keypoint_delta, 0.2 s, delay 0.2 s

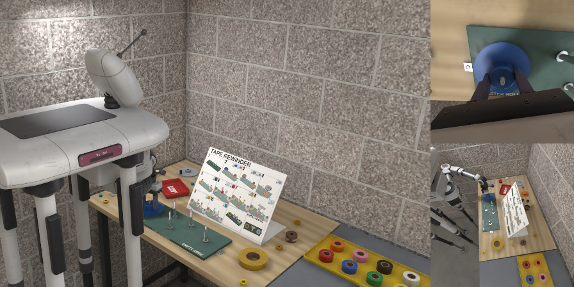R -260 956 1675, 0 100 0, 90 0 -43, 49. Base. Camera 996, 1 36 93, 100 -3 0

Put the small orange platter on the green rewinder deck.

R499501501488500505513500493 B500500500
